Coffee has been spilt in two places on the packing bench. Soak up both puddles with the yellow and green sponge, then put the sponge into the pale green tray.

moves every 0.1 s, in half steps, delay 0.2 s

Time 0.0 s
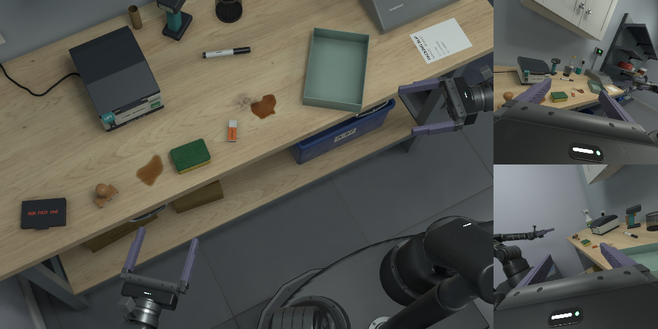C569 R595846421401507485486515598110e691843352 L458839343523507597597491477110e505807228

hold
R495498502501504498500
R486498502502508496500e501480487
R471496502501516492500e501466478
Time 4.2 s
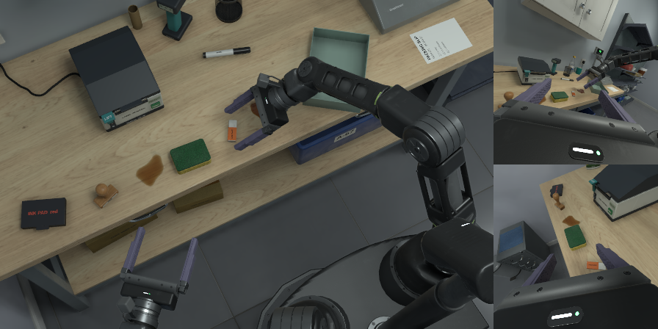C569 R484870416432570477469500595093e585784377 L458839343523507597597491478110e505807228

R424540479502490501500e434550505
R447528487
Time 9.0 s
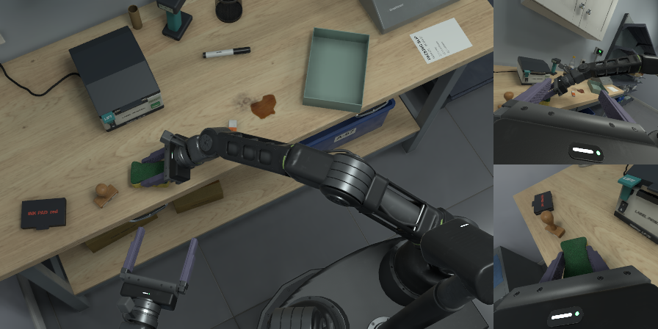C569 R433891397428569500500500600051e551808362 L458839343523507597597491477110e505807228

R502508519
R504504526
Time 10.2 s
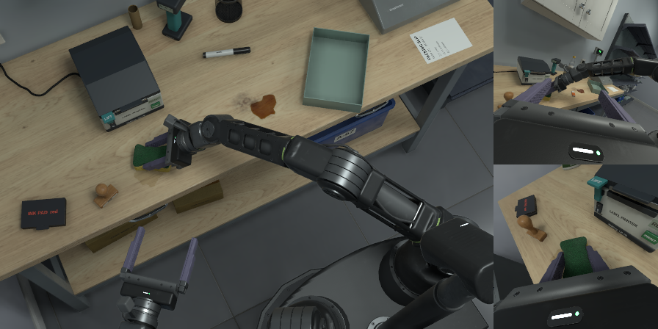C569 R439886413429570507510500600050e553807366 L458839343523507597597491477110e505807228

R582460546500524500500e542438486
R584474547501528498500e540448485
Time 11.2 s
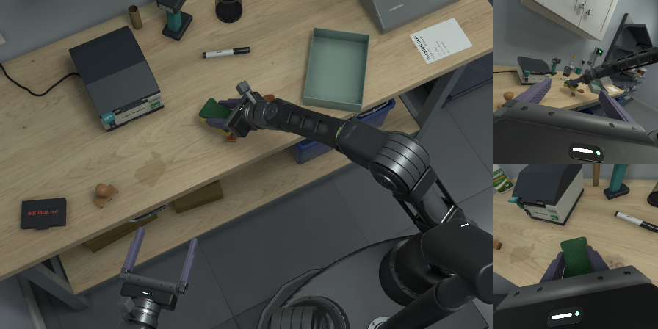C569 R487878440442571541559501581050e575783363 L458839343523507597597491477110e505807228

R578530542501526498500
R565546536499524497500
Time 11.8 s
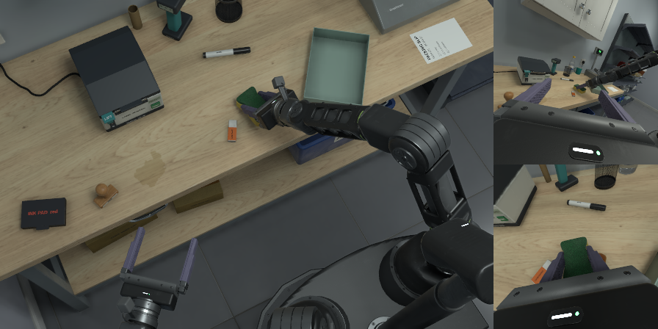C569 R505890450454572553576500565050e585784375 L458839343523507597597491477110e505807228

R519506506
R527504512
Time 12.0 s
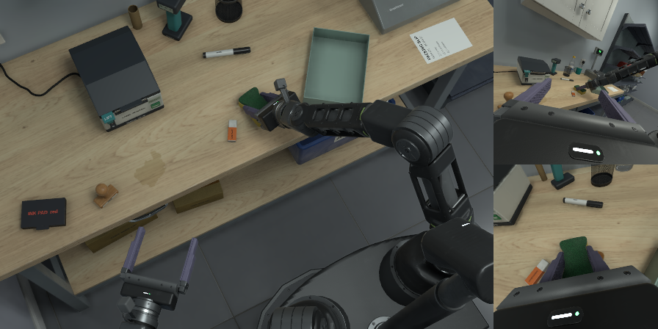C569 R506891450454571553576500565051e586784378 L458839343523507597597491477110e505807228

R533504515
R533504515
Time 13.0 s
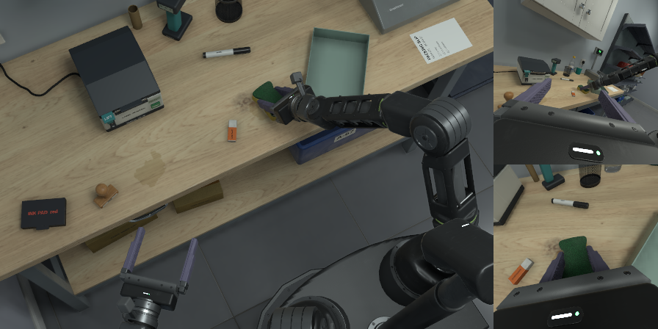C569 R515892454454571553576500565051e595784382 L458839343523507597597491477110e505807228

R506488501
R508472501
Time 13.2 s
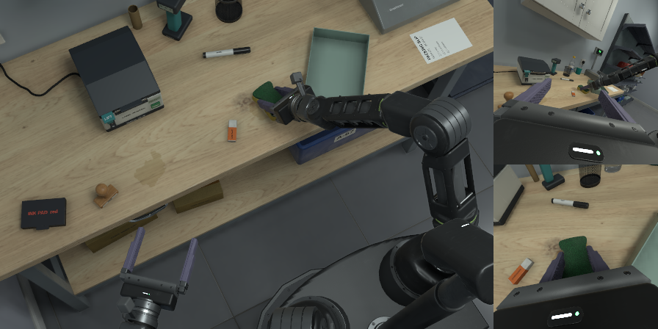C569 R515891455454571553576500565051e595784382 L458839343523507597597491477110e505807228

R508452501
R509438504500498500500
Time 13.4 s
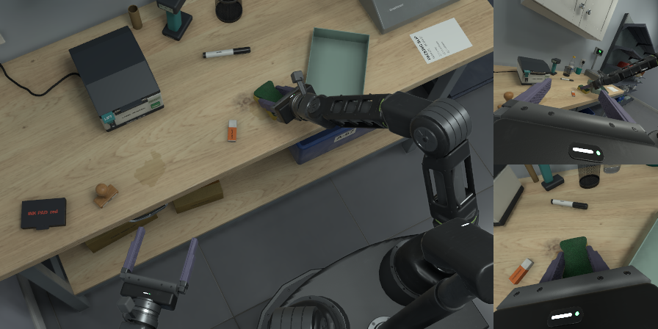C569 R516889455454571553576500565050e595782379 L458839343523507597597491477110e505807228

R516428509
R537428519500498500500e481476434
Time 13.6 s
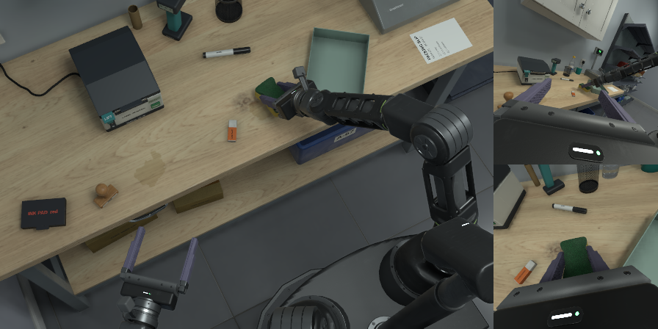C569 R517882455454572553575500566050e592779372 L458839343523507597597491477110e505807228

R562438533e521482472
R585466545500498500500e550488510
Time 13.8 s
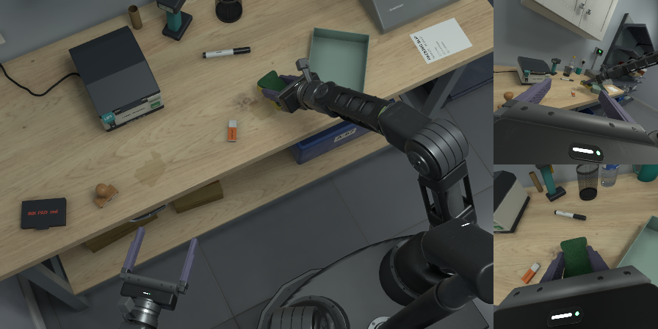C569 R520874457453571552575500566050e590776364 L457839343523507597597491477110e505807228

R594488549e558496526
R596496550500498500500e556500532
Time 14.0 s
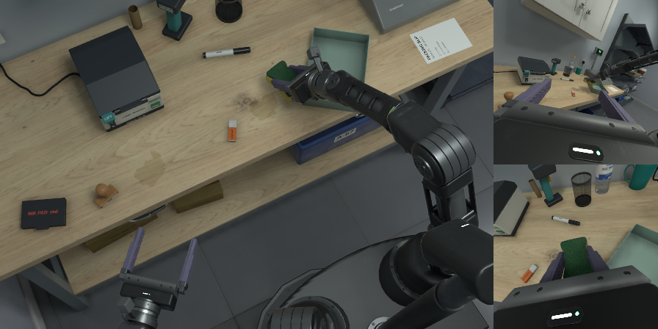C569 R529870462453571552574500567050e595775365 L458839343523507597597491477110e505807228

R592500549e549504531
R592502549500498500500
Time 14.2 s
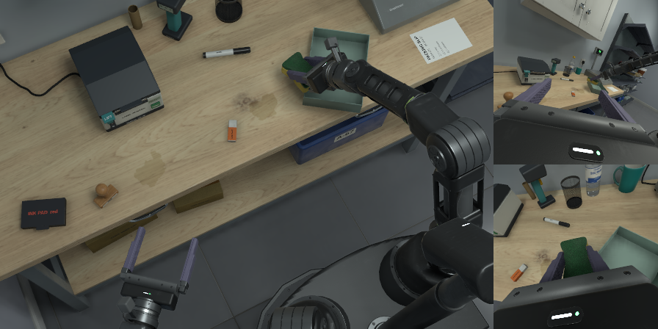C569 R539870467453571551574500568050e602775368 L458839343523507597597491477110e505807228

R585512545
R566536534500498500500
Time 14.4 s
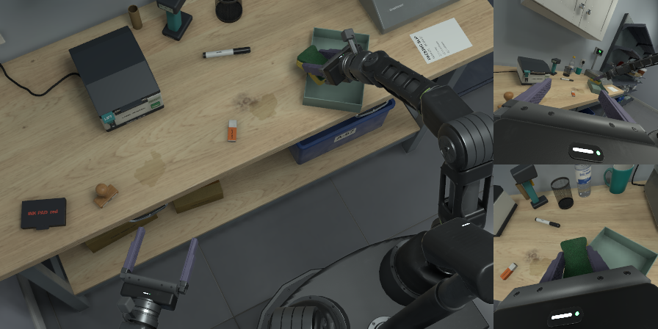C569 R549870473452572551573500568050e607775371 L458839343523507597597491477110e505807228

R543558522
R522572510
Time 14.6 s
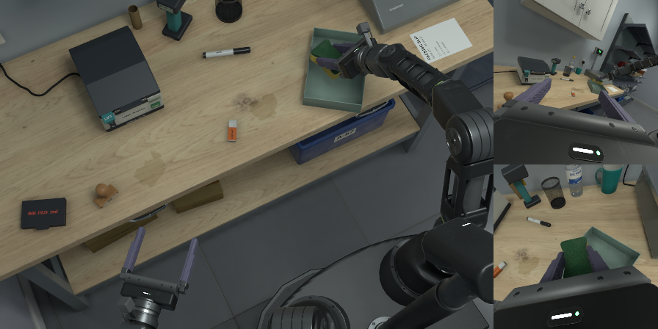C569 R557875477452572550572500569050e609777375 L458839343523507597597491477110e505807228

R509572504500498500500
R504556500
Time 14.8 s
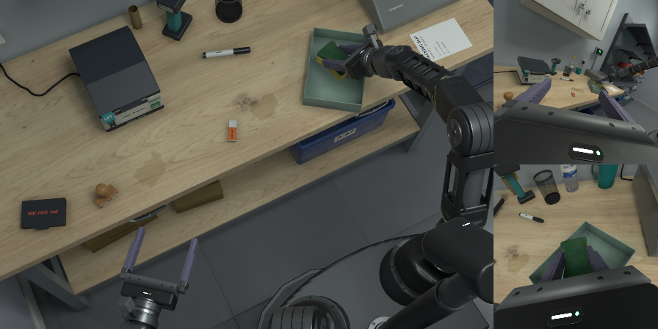C569 R559881478452572550572500569050e610780380 L458839343523507597597491477110e505807228

R503532499
R501512498
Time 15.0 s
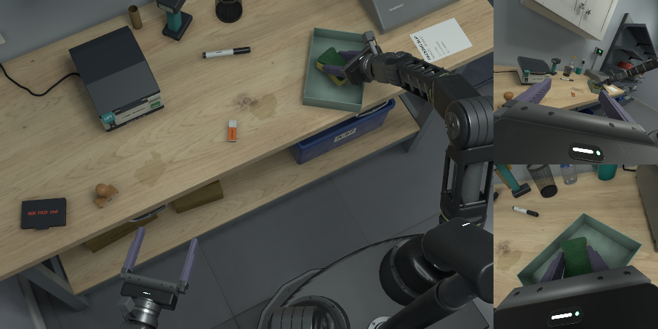C569 R559888478451572550572500570050e611783384 L458839343523507597597491477110e505807228

hold
hold
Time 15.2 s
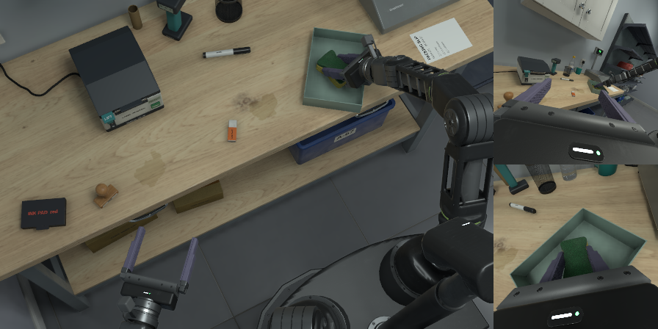C569 R559890478451572550572500570051e611783385 L458839343523507597597491477110e505807228

hold
hold
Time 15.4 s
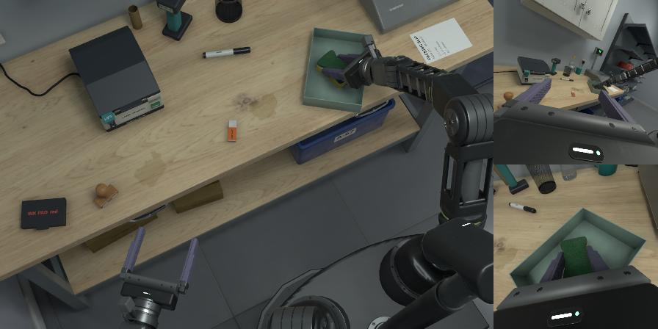C569 R559890478451572550572500570051e611783385 L458839343523507597597491477110e505807228

R501502498
hold
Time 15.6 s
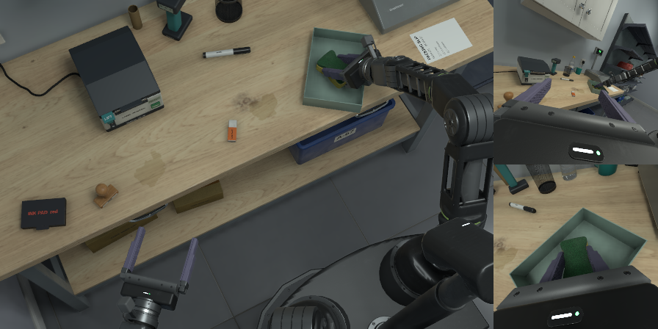C569 R559890478451572550572500570051e611783385 L458839343523507597597491477110e505807228

hold
R500500500500500500529
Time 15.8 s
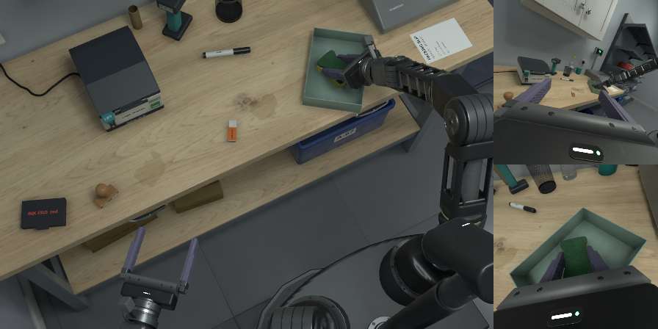C569 R559890478451572550572500570051e611783385 L458839343523507597597491477110e505807228

hold
hold
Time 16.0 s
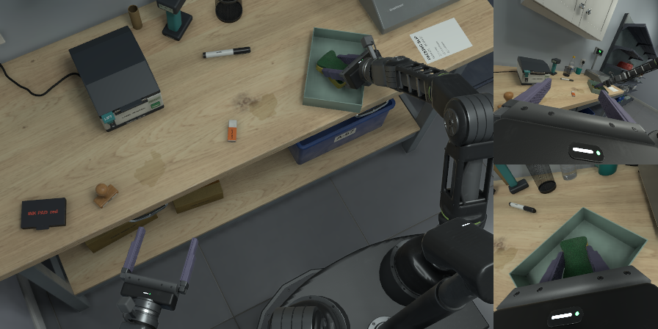C569 R559890478451572550572500570051e611783385 L458839343523507597597491477110e505807228

hold
hold
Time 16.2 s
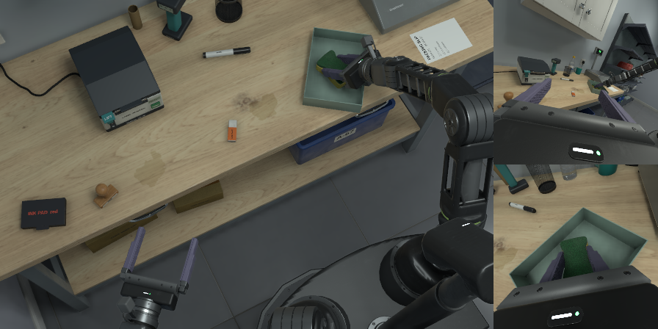C569 R559890478451572550572500570061e611783385 L458839343523507597597491477110e505807228

hold
hold
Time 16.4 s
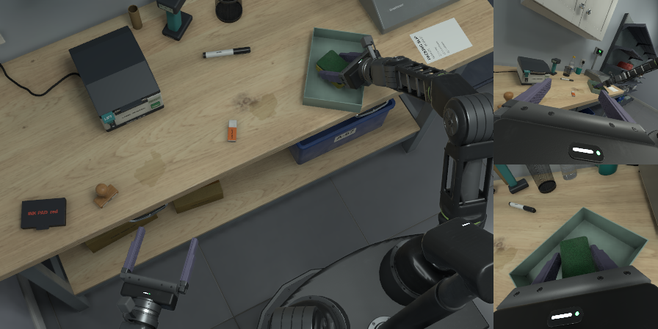C569 R559890478451572550572500570079e611784385 L458839343523507597597491477110e505807228

R503490497
R508478493
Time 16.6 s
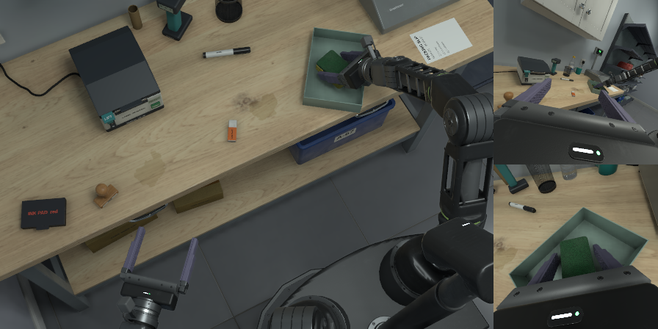C569 R559890478451572550572500570080e611784385 L458839343523507597597491477110e505807228

R513458486
R520436480500500500506
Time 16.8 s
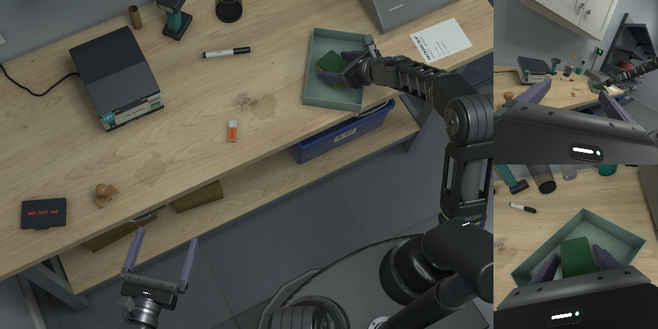C569 R560888478451572550572500570080e612782384 L458839343523507597597491477110e505807228

R528426471
R536426464500500500513
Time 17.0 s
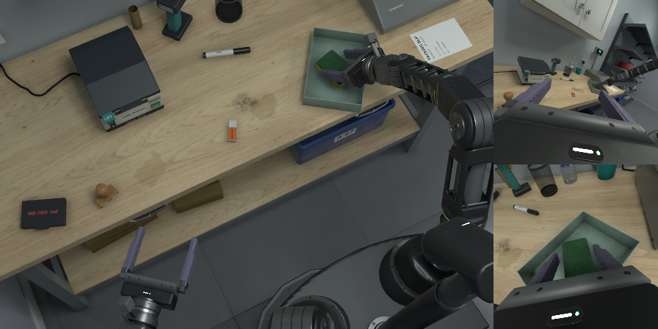C569 R562881476451572550572500570080e614779379 L458839343523507597597491477110e505807228

R541430459
R544438456498500499516
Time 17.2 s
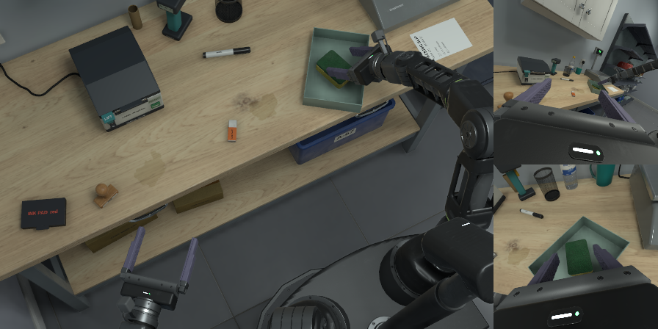C569 R566871471451571550572500570082e619775372 L458839343523507597597491477110e505807228

R536456464
R523474478
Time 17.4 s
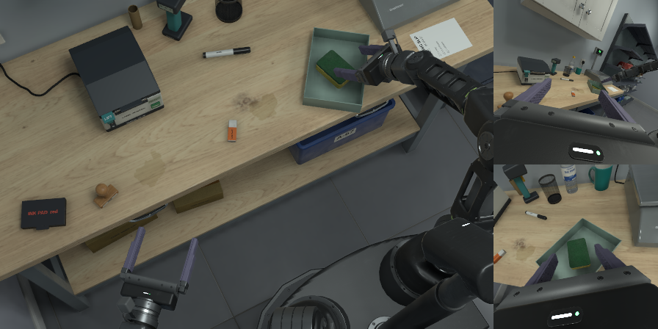C569 R570866467451571550572500570095e626773365 L458839343523507597597491477110e505807228

R513486491
R504494495500500500500
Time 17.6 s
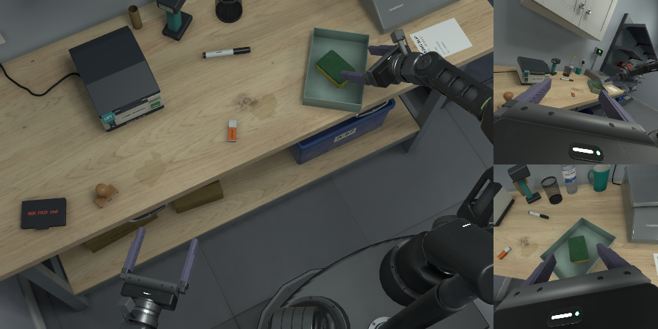C569 R573862464451572550572500570096e632773361 L458839343523507597597491477110e505807228

hold
hold
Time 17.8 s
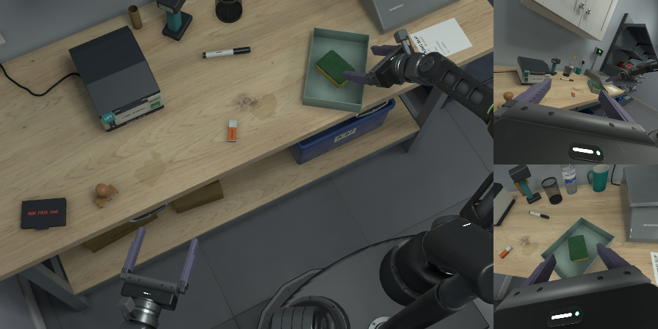C569 R573862464451572550572500570096e634773361 L458839343523507597597491477110e505807228

R502500501
hold
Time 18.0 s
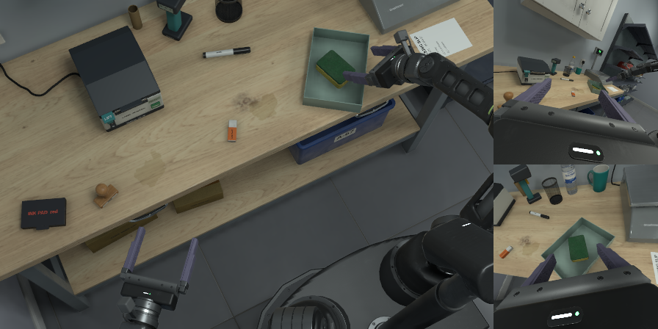C569 R573862464451572550572500570096e634773361 L458839343523507597597491477110e505807228

hold
hold
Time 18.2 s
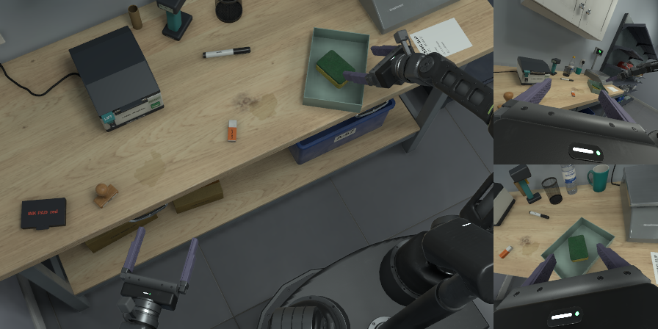C569 R573862464451572550572500570096e634773361 L458839343523507597597491477110e505807228

hold
hold
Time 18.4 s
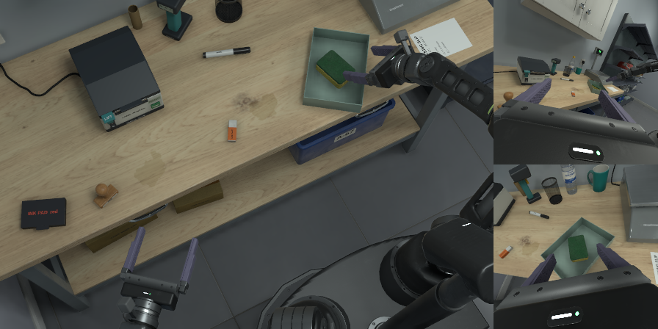C569 R573862464451572550572500570096e634773361 L458839343523507597597491477110e505807228

hold
hold
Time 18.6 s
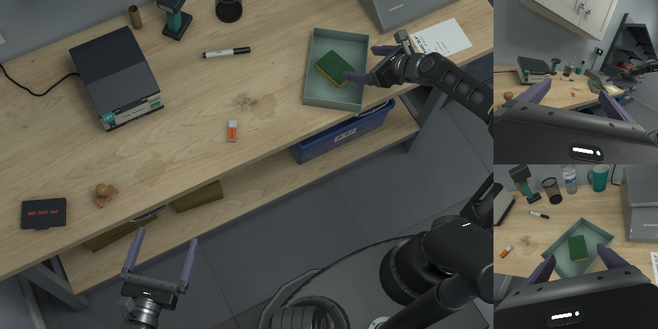C569 R573862464451572550572500570096e634773361 L458839343523507597597491477110e505807228

hold
hold
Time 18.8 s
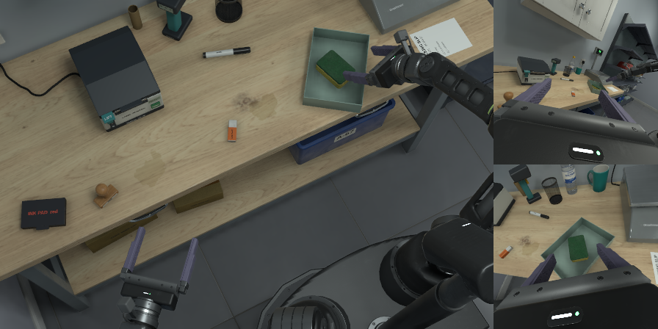C569 R573862464451572550572500570096e634773361 L458839343523507597597491477110e505807228

hold
hold
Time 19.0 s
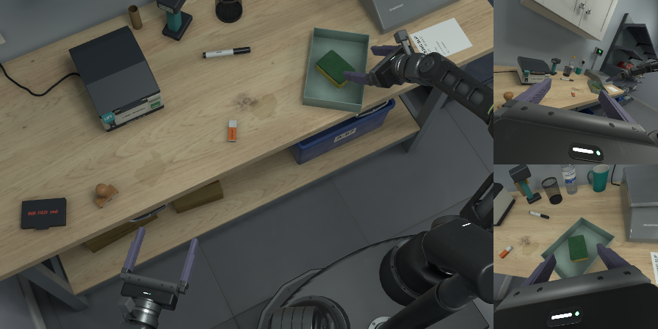C569 R573862464451572550572500570096e634773361 L458839343523507597597491477110e505807228

hold
hold
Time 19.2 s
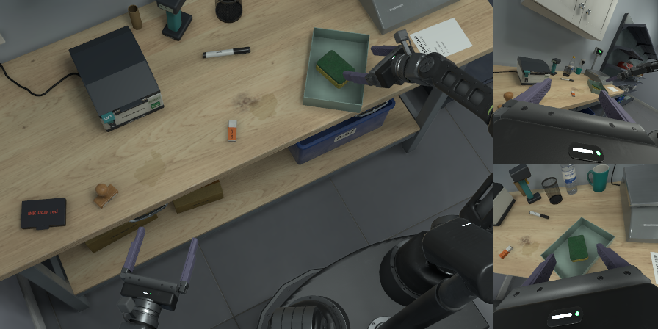C569 R573862464451572550572500570096e634773361 L458839343523507597597491477110e505807228

done
